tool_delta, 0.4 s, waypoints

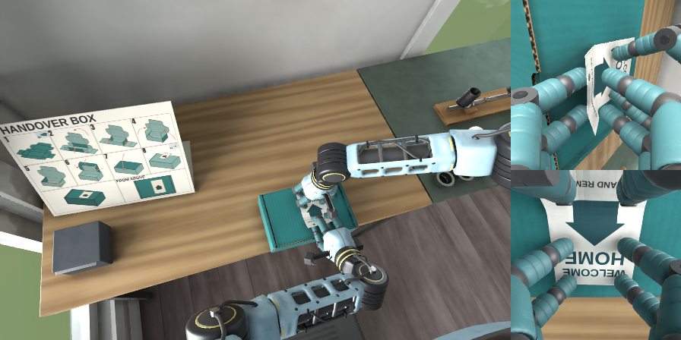R 172 735 259, 0 100 1, -97 0 -25, 35, tips 19 -26 132, 19 25 131, -19 25 131, -19 -26 131. L 190 728 187, -19 64 74, -16 -77 62, 9, tips 19 12 131, 19 -13 131, -19 -13 130, -19 12 131. Base. Camera 1607, 2 91 42, 100 -2 0

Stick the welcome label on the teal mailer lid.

R500499507500501500502t500500499i500502501m500503502r500500501 L500500499500500500511t500503500i500493499m500496500r500504500 B500500500
